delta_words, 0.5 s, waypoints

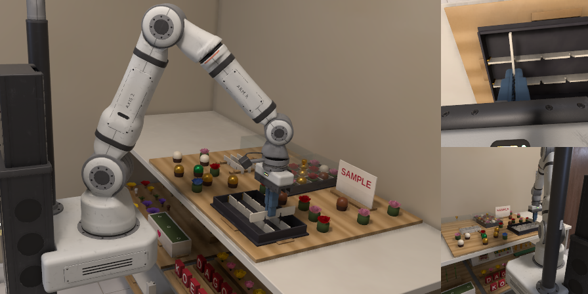R 166 550 1163, 0 100 0, -47 0 88, 2. Base. Camera 1404, 2 31 95, 100 -6 0

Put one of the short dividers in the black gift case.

R right 1 down 16 away 1 tipleft 1 close 2 B500500500
